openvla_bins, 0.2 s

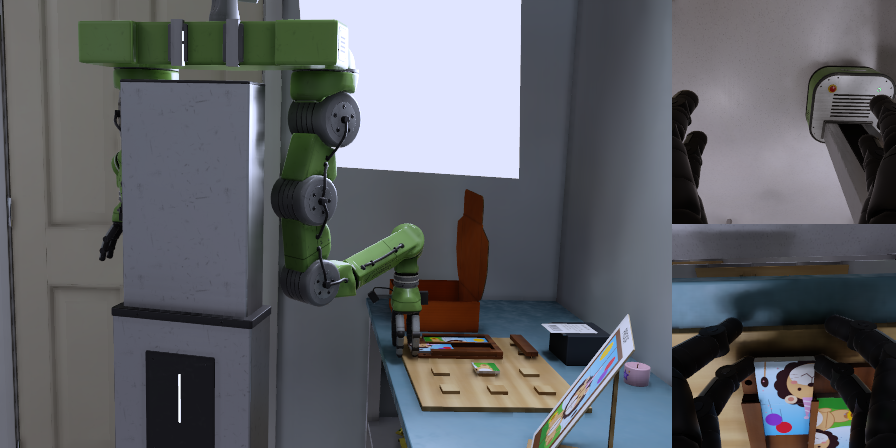R 166 293 1713, 0 99 15, -4 -15 99, 62, tips 18 -39 147, 18 39 147, -18 31 149, -18 -31 149. L -545 88 1896, -3 99 14, 97 6 -23, 126, tips 18 74 147, 18 -74 147, -18 -74 147, -18 74 147. Base. Camera 560, 3 -99 -14

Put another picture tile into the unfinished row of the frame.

128 128 128 127 128 130 125 128 128 128 128 128 128 128 138 130 128 117 130 128 128 128 128 128 128 255 128 128 128 128 128 128 128 128 128 128 128 128 128 128 128
